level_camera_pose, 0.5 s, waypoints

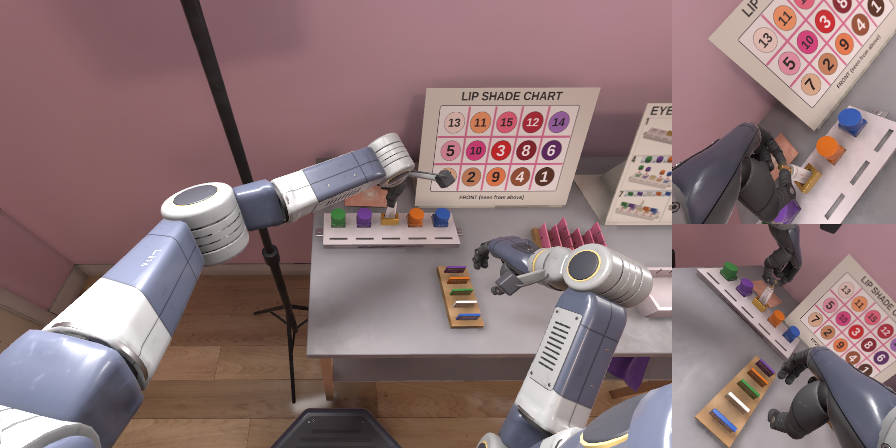R 309 566 296, 0 100 -1, -19 1 98, 43, tips 14 18 124, 23 76 125, 7 76 126, -10 40 66, -21 39 60. L 136 561 499, -1 100 -2, -31 -3 -95, 0, tips 18 -35 105, 19 -55 107, 6 -44 70, -9 -40 62, -21 -39 56. Base. Head 0 53. Camera 663, 0 80 60, 100 0 0
R577642324500600499481501598043t500500500i500500500m500500500r500500500l500500500 L534640375499600498469497405000t500500500i500500500m500500500r500500500l500500500 B500500500 E500500

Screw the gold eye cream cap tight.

R577641324500600499481501598043t499500500r500500499 L534640375499600498413499451000t500493498i501506497m500500494r499500496l500499497
